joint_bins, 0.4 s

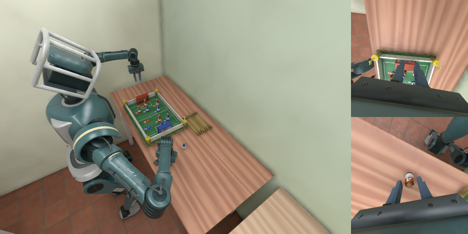R joints 71 74 -93 129 -108 77 20, 322 -287 51, 0 0 -100, -61 79 0, 39. L joints 101 68 -96 94 95 -94 108, 459 395 204, 0 -1 -100, 99 -14 0, 25. Torso joints 391. Base. Camera 100 -703 925, 38 58 -72, 84 -54 1

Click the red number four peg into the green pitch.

123 125 125 124 122 123 128 90 128 128 128 128 128 128 128 57 128 128 128 128
